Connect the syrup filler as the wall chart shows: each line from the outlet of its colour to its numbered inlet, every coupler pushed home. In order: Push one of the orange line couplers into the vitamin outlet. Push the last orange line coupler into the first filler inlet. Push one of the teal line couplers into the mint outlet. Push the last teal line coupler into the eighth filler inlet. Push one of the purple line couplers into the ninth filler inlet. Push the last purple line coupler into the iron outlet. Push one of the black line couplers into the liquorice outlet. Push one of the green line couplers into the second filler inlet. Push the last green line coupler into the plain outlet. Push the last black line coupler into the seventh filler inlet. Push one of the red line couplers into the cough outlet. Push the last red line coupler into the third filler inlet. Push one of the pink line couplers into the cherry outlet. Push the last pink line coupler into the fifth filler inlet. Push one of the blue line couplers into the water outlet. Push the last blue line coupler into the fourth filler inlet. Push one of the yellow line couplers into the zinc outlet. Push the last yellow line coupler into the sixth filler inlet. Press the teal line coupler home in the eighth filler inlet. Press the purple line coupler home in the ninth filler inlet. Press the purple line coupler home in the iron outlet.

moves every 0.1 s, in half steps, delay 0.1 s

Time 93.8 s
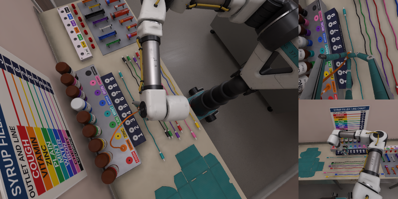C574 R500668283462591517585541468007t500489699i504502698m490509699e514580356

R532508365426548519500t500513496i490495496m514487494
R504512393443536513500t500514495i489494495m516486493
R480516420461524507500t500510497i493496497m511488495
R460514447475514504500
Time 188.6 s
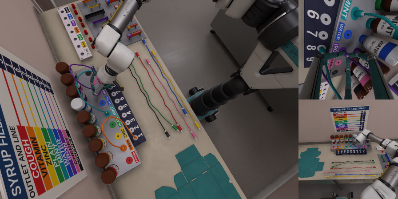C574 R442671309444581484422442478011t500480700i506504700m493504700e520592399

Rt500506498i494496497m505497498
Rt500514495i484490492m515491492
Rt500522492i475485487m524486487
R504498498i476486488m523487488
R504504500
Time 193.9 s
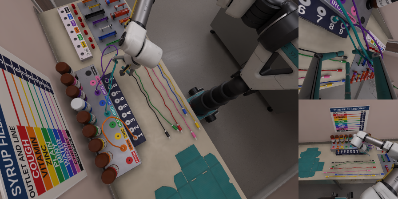C574 R475667348460582541490451587040t500477700i525503699m471514700e522594403

R518582550495604546500i489519500m508498500e482544450
R519572540498584542500i490523500e483528452
R513560529498566538500i491527500e484512454
R503544510496542527500i499508500e487504464
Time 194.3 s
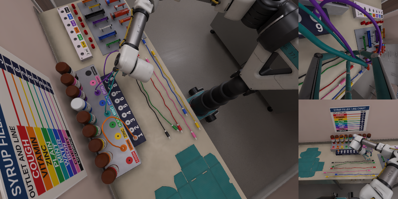C574 R478679357470574560545456577033t500477700i514519699m480512700e519599395

Ri501502500e491498475
Ri503499501
Ri504497501
R504500498i504496500
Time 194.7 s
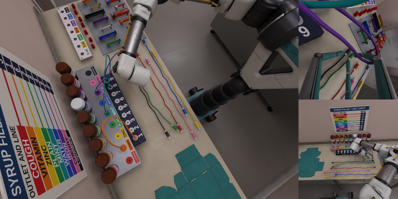C574 R478683357472572564559460570034t500477700i515520699m480512700e518599392

Ri503496500
Ri502497500
Ri501498500
Ri500499500
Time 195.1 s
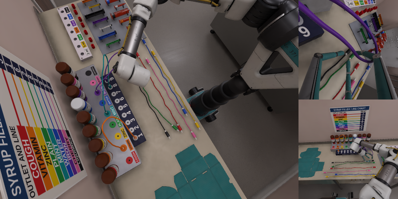C574 R478684357472572564559461570034t500477700i520513700m480512700e518599392

Ri499499500
hold
R502496504497502499500
R499496510495502498500
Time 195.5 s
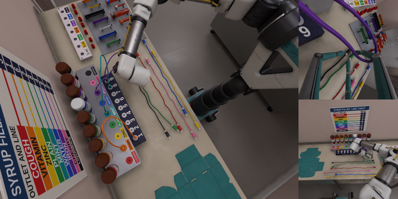C574 R478684357472572563559461570033t500477700i519511700m480512700e518599392

R492500523488502495500
R487506534482504492500
R483512541479504491500
R485520540479504491500
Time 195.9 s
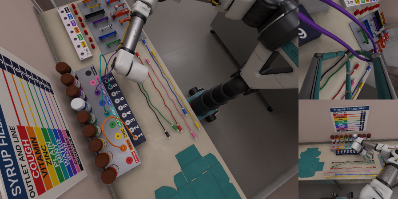C574 R477684359475575560559463571032t500477700i519510700m480512700e519598396

R489524531483502493500
R495528521i500504500
R500526513493502499500
R504522507i500506500
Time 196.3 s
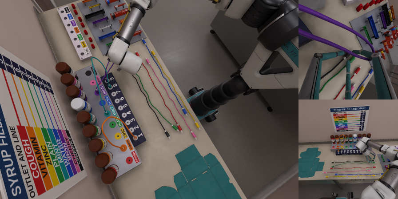C574 R474689364479582554558466574032t500477700i519507699m480512700e522599402

R505516504i500507500
R505508504i500508500
Rt500502500i497505500m502499500
Rt500505500i496501501m504497500
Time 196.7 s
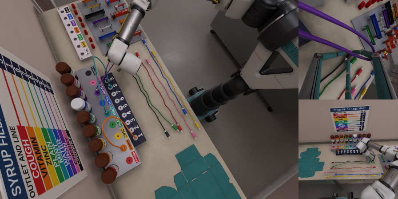C574 R474691364480582554559467574031t500479699i519509699m480512700e522600402

Ri496500501m504497500
Rt500504500i496500500m504497500
Rt500504500i494500500m505498500
Rt500504500i494501500m505498500
